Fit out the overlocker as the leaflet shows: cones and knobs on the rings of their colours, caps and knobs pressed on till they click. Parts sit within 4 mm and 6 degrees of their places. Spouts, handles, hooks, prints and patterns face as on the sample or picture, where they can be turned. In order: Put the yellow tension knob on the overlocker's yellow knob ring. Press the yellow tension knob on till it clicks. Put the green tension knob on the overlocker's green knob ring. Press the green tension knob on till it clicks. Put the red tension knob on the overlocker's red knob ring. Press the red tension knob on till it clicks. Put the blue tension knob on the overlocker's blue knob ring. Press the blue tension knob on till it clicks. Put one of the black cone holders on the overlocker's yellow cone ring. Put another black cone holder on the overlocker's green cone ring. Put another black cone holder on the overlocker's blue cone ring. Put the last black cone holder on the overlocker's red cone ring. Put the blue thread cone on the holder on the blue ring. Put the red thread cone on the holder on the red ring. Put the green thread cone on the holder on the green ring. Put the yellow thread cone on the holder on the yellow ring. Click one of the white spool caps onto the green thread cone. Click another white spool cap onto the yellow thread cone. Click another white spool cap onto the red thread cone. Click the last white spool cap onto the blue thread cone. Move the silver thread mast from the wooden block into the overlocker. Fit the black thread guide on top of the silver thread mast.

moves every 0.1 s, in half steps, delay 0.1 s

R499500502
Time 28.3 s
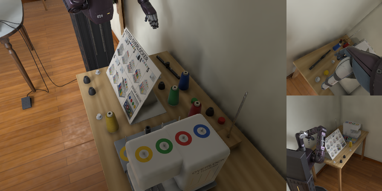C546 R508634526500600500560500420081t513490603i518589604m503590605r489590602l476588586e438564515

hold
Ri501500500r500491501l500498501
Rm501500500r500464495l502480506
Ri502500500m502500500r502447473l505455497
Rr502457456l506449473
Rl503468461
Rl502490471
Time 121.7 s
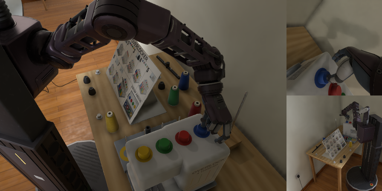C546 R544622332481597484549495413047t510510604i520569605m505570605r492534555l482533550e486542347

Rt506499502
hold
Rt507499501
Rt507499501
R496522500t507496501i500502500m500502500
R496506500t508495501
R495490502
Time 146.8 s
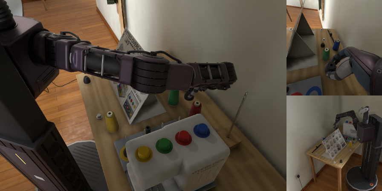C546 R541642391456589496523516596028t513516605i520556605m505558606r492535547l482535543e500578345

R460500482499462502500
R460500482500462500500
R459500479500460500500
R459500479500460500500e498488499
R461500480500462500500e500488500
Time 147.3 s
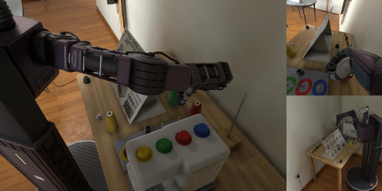C546 R532642385460589481489516598028t513516605i520556605m505558606r492535547l482535543e499577343

R461500480498462499500e499492497
R461500478497460501500e497484501
R461500478499460502500e499472508
R463500479500460500500e499470508
R464500481500462500500e499474508
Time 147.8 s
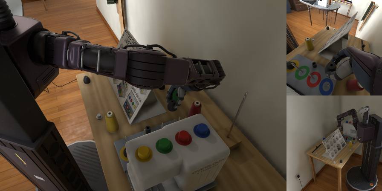C546 R522643378470589467452517586028t513516605i520556605m505558606r492535547l482535543e498571343

R464498481500462500500e498478506
R465498479500460500500e496476505
R465498479500460500500e495472507
R465498479500462500500e497468512
R467498480499462502500e498466516
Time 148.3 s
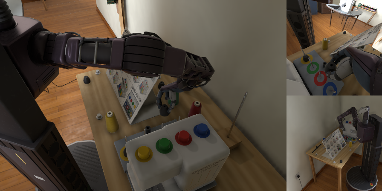C546 R514643372482590459428517567028t513516605i520556605m505558606r492535547l482535543e497565344

R469496481499460502500e496462520
R470496479500460500500e497460525
R470496479498462499500e496458526
R469496481498462499500e494466521
R469498481500460500500e492476510
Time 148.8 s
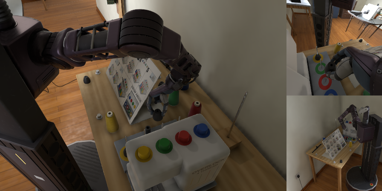C546 R507642366497589455409517539028t513516605i520556605m505558606r492535547l482535543e495554349

R471498480500462500500e491484501
R472496478500462500500e489482500
R471498480500460500500
R473498481500460500500
R473500481500462500500
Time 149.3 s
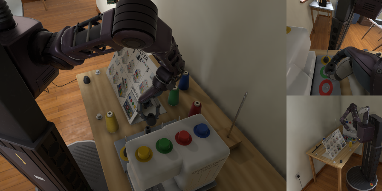C546 R500642361513589457402517505028t513516605i520556605m505558606r492535547l482535543e492548350

R475502481500466500500t499513497m501492497r500501500
R478508485500470500500
R486514492500480500500
R491520496499488502500
R496516499
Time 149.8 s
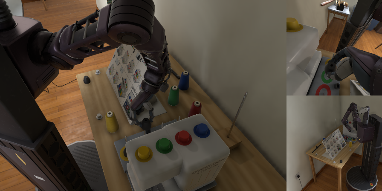C546 R496644357524590462404517479028t511516604i520556605m506558606r492536547l482535543e492547351

R497508501
Rt502513498
hold
hold
hold
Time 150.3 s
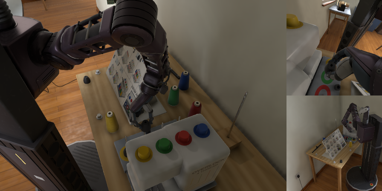C546 R496646357524590462404516479028t512516604i520556605m506558605r492536547l482535543e492548351

hold
hold
R495506502494500498500
R492514503488500497500
R492520503
R496522505496500500500
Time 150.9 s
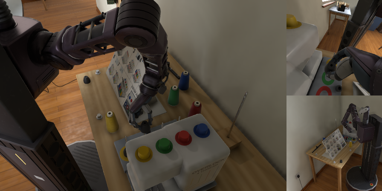C546 R495647357524587458404516478028t512516605i520556605m506558605r492536547l482535543e494549352

R497526503
R499532502
R500548500
R499564502
R499574502t502513497
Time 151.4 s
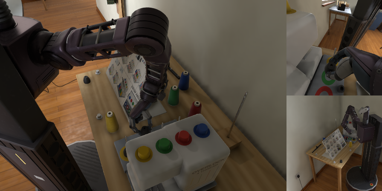C546 R495657357524587457404516478028t512516605i520556605m506558605r492536547l482535543e499556355

R499578502
R500574500
R498566499
R498552499
R500538500
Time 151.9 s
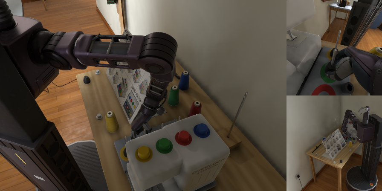C546 R495676357524587457404516478028t513516604i520556605m506558605r492536547l482535543e506573358

R500520500
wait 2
R500500500t502510498i499497499m499494498
R500498500t501503500i500499500m500498500
Rt500499500i500501500m500501500
Rt500497500i500503500m500503500
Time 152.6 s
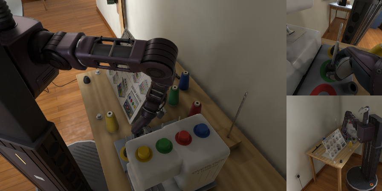C546 R495679357524587457404516478030t512515604i520557605m506559606r492536547l482535543e507578359

Rt500495500i500505500m500505500
R499496502t500492500i500513500m500511500r500500503l500500502
R497478501t500496500i500510500m500508500r500499503l500499502
R497456503t500499500i500506500r500498506l500498505
R497436503l500499503
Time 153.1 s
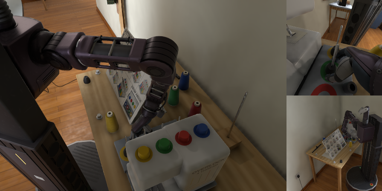C546 R495676357524587457404516478048t512508604i520569605m506569606r492535550l482534545e506576359

R497422501m499500500r500500503
R499412502r500500502l500500501
R497406501l500500501
R496404505r500500502l500500501
R493406508500504500500l501500502
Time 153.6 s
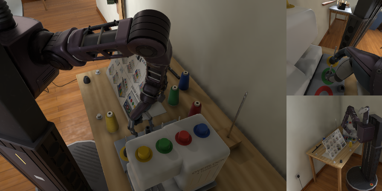C546 R495655357524587457404516478047t512509604i520569605m505569605r492534554l482533548e500558355

R485420520499510502500
R475442535500516504500
R460476557502526505500
R449504574504534506500
R442530580503536508500
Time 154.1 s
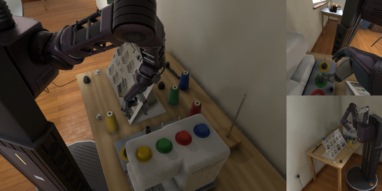C546 R488641366516588456401514492047t512509604i520569605m505569605r492534556l482533550e492546353

R439542581503534508500
R439550581504532506500
R437550582504530506500
R434546583501526507500
R431536585500520506500
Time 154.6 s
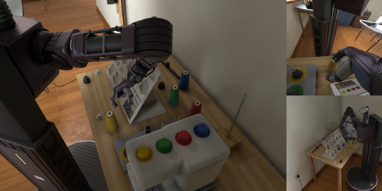C546 R473651386499590456402508519047t512509604i520569605m505569605r492534556l482533550e503562357

R427516585494510504500
R427492579491500505500
R443480561492492503500
R461480543493490501500
R471480529494490500500
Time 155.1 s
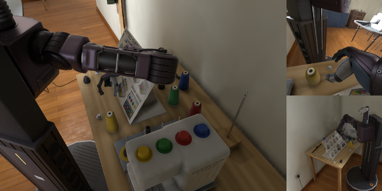C546 R457652404494587451403506521047t512509604i520569605m505569605r492534556l482533550e509591366

R474480528494492500500e500550539
R474480528496490500500e502528548
R468480537496490500500e505508569
R460478546494488498500e505500590
R456476556495486496500e498500607
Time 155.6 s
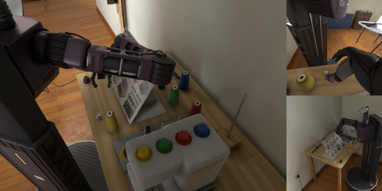C546 R449647412499584446401507512047t512509604i520569605m505569605r492534556l482533550e509602379

R449480568498486495500e489498618
R441488582501488496500e476494630
R436498589504490495500e467482629
R435508592506494496500e459470624
R437518591507498494500e449464615
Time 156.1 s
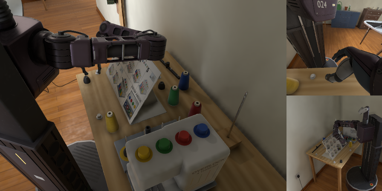C546 R436644431509584446401512501047t512509604i520569605m505569605r492534556l482533550e505601410

R441526593509500495500e445480599
R443536589510500496500e440500586
R444544585510502497500
R446556582510502497500
R450566575510504497500
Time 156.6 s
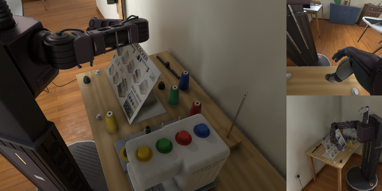C546 R420654457513587452401516502047t512509604i520569605m505569605r492534556l482533550e487599439

R459578563510504497500
R469590550509502499500
R479586530506502500500e459544516
R488570513e474536507
R495544502
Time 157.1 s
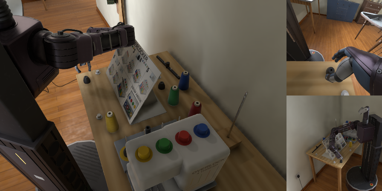C546 R413674468513588455402517505047t512509604i520569605m505569605r492534556l482533550e475610445

R498522499
R498508499
hold
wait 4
R499500497
hold
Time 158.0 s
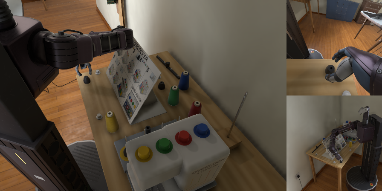C546 R413677468513589456402517505047t512509604i520569605m505569605r492534556l482533550e474612445

R499500497501500498500
hold
hold
R495518502t500498500i500503500m500502500
R494536504502500501500
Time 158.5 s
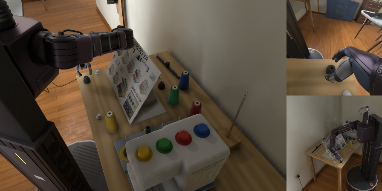C546 R414677468514589456402518505047t512509604i520569605m505569605r492534556l482533550e475612445

R495542502
R497534501
R498520499500500500500
R498508499
R498502499
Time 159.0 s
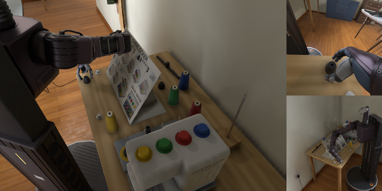C546 R413685469513589457402517505051t512508604i520572605m505571605r492534556l482533550e471617444

hold
hold
R498502499t500506500i500494500m500495500
R498504499
Ri500494500m500495500
Rt500504500i500495500m500495500
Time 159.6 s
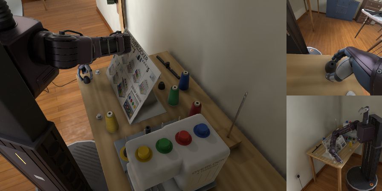C546 R413686469513589457402517505042t512512604i520567605m505567606r492534556l482533550e471617444

Rt500504500i500495500m500495500
Rt500504500i500496500m500495500
Rt500504500i500496500m500494500
Rt500504500i500496500m500494500
Rt500499500i500496500m500499499
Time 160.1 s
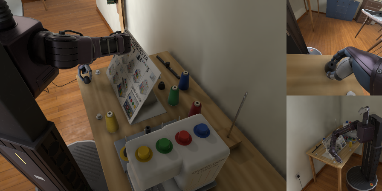C546 R413686469513589457402517505031t512516605i520560605m505560606r492534556l482533550e471618444

Ri500498500
Rt500506499m500497499r500500499
R498498499t501512498i500498499m500494499r500500498l500500498
R498494499t501509499i500499500m500496500r500500497
R498484499t501508499i499498500m500495499l500500498
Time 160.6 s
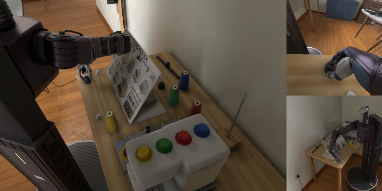C546 R413686469513589457402517505029t513517604i520559605m505559605r492534554l482533549e471617444

R500462496t500508499i499497500m500494498r500500498l500500498
R506440490t500509499i499495499m500493498r500500498e529460499
R523426470m500493498r500500498l500500498
R538424448500502500500t500511498i500495499m500492498r500500498
R554438431500506500500t500513497m500492497r500500498l500501498
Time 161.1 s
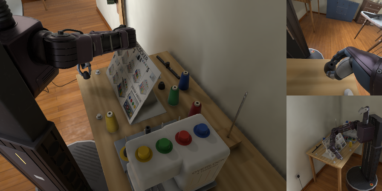C546 R417671463513589457402517506028t513517605i520558605m505558606r492534551l482533546e481608441

R563452420498508499500r500500498
R567466415497514501500t501509498i499493499m500495499r499500498l500501498e585468411
R572470413497520501500t501505499m500497500r499501498e580468398
R572474413498522499500t500496502i500498501m500500502r500500507l500498506
R574472413498522499500t499497502i501498501m500499502
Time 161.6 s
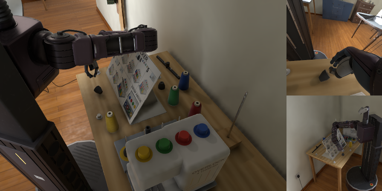C546 R435662442507589456403517519007t513531602i519551605m505549604r492534550l482534545e502600417

R569474420498518499500t499498502i501498501m500498502
R544482451498510499500t500502501i500495500m500496500
R514494482t500504501i500495500m500495500
Rt500505500i500494500m500495500
Rt500505500i500495500m500496500
